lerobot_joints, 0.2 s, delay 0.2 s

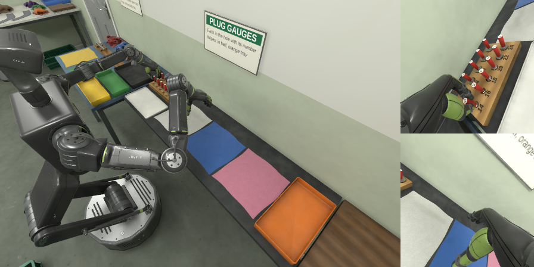R joints 70 40 -46 102 -129 97 -138, 555 -213 178, 0 0 -100, 100 0 0, 96, tips 15 -12 123, 21 106 124, 4 106 125, -13 107 122, -28 104 102. L joints 60 49 -46 77 72 -67 -14, 606 323 71, 4 3 -100, -87 50 -2, 6, tips 15 -36 124, 24 -55 126, 6 -59 125, -10 -43 56, -22 -42 51. Torso joints 337. Base. Camera 123 -766 794, 41 51 -75, 77 -64 -1
{"right_j1.pos": 69.8, "right_j2.pos": 40.3, "right_j3.pos": -45.9, "right_j4.pos": 101.8, "right_j5.pos": -129.4, "right_j6.pos": 96.8, "right_j7.pos": -137.7, "right_grip.pos": 100, "right_thumb_x.pos": 14.9, "right_thumb_y.pos": -12.0, "right_thumb_z.pos": 123.1, "right_index_x.pos": 21.1, "right_index_y.pos": 105.6, "right_index_z.pos": 124.2, "right_middle_x.pos": 3.9, "right_middle_y.pos": 106.3, "right_middle_z.pos": 125.3, "right_ring_x.pos": -12.6, "right_ring_y.pos": 106.7, "right_ring_z.pos": 121.6, "right_little_x.pos": -28.2, "right_little_y.pos": 104.3, "right_little_z.pos": 102.2, "left_j1.pos": 60.3, "left_j2.pos": 49.3, "left_j3.pos": -45.9, "left_j4.pos": 77.3, "left_j5.pos": 72.3, "left_j6.pos": -66.9, "left_j7.pos": -13.7, "left_grip.pos": 7, "left_thumb_x.pos": 15.3, "left_thumb_y.pos": -35.7, "left_thumb_z.pos": 124.2, "left_index_x.pos": 24.0, "left_index_y.pos": -54.9, "left_index_z.pos": 125.6, "left_middle_x.pos": 6.1, "left_middle_y.pos": -59.4, "left_middle_z.pos": 125.5, "left_ring_x.pos": -10.4, "left_ring_y.pos": -43.1, "left_ring_z.pos": 55.6, "left_little_x.pos": -22.0, "left_little_y.pos": -42.0, "left_little_z.pos": 50.6, "t1.pos": 336.6, "forward.pos": 0.0, "left.pos": 0.0, "turn_left.pos": 0.0}

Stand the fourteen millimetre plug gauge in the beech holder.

{"right_j1.pos": 69.8, "right_j2.pos": 40.3, "right_j3.pos": -45.9, "right_j4.pos": 101.9, "right_j5.pos": -129.4, "right_j6.pos": 96.8, "right_j7.pos": -137.7, "right_grip.pos": 100, "right_thumb_x.pos": 14.9, "right_thumb_y.pos": -12.0, "right_thumb_z.pos": 123.1, "right_index_x.pos": 21.1, "right_index_y.pos": 105.6, "right_index_z.pos": 124.3, "right_middle_x.pos": 3.9, "right_middle_y.pos": 106.3, "right_middle_z.pos": 125.3, "right_ring_x.pos": -12.6, "right_ring_y.pos": 106.7, "right_ring_z.pos": 121.6, "right_little_x.pos": -28.2, "right_little_y.pos": 104.3, "right_little_z.pos": 102.2, "left_j1.pos": 60.1, "left_j2.pos": 49.3, "left_j3.pos": -46.0, "left_j4.pos": 77.3, "left_j5.pos": 72.3, "left_j6.pos": -66.9, "left_j7.pos": -13.7, "left_grip.pos": 31, "left_thumb_x.pos": 15.2, "left_thumb_y.pos": -23.9, "left_thumb_z.pos": 124.3, "left_index_x.pos": 25.0, "left_index_y.pos": -71.3, "left_index_z.pos": 125.6, "left_middle_x.pos": 6.1, "left_middle_y.pos": -71.3, "left_middle_z.pos": 125.6, "left_ring_x.pos": -9.4, "left_ring_y.pos": -39.1, "left_ring_z.pos": 58.6, "left_little_x.pos": -21.0, "left_little_y.pos": -39.0, "left_little_z.pos": 53.6, "t1.pos": 336.6, "forward.pos": 0.0, "left.pos": 0.0, "turn_left.pos": 0.0}
